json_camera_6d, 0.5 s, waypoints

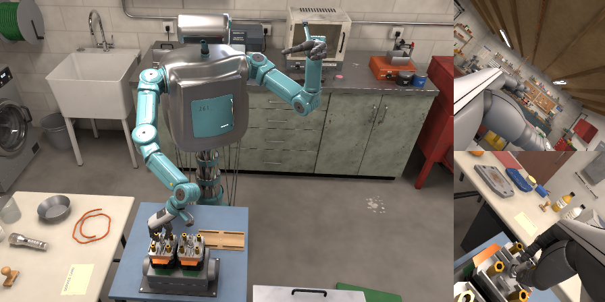R -235 311 1244, -1 78 62, -99 8 -12, 6, tips 12 31 125, 20 60 126, 7 45 70. L 221 -300 1060, -80 33 -50, -59 -27 76, 96, tips 15 12 123, 21 -106 124, 4 -106 125. Base. Camera 2015, 0 -78 -62
{"right": {"position": [-0.235, 0.311, 1.244], "rotation": [0.144, 0.616, -0.774, -0.989, 0.083, -0.118], "gripper": 0.006, "thumb": [0.012, 0.031, 0.125], "index": [0.020, 0.060, 0.126], "middle": [0.007, 0.045, 0.070]}, "left": {"position": [0.221, -0.300, 1.060], "rotation": [-0.115, -0.906, -0.408, -0.588, -0.269, 0.763], "gripper": 0.096, "thumb": [0.015, 0.012, 0.123], "index": [0.021, -0.106, 0.124], "middle": [0.004, -0.106, 0.125]}, "base": [0.000, 0.000, 0.000]}

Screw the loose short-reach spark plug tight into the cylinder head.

{"right": {"position": [-0.235, 0.311, 1.244], "rotation": [0.144, 0.616, -0.774, -0.990, 0.083, -0.118], "gripper": 0.000, "thumb": [0.013, 0.047, 0.123], "index": [0.022, 0.045, 0.122], "middle": [0.007, 0.045, 0.069]}, "left": {"position": [0.221, -0.300, 1.060], "rotation": [-0.115, -0.906, -0.408, -0.588, -0.269, 0.763], "gripper": 0.096, "thumb": [0.015, 0.012, 0.123], "index": [0.021, -0.106, 0.124], "middle": [0.004, -0.106, 0.125]}, "base": [0.000, 0.000, 0.000]}
